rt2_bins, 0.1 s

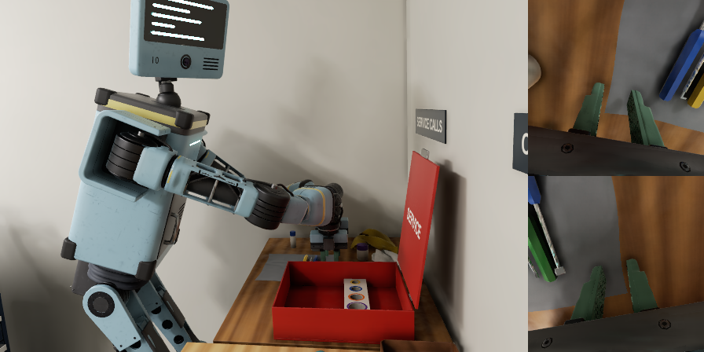R 527 25 785, 1 0 -100, 99 -17 1, 25. L 559 184 782, -1 1 -100, -98 18 1, 28. Base. Camera 364 -1199 1285, -2 99 -16, 100 1 -6

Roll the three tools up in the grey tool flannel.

0 127 128 126 128 128 128 197 128 128 126 128 128 128 190 128 128 128
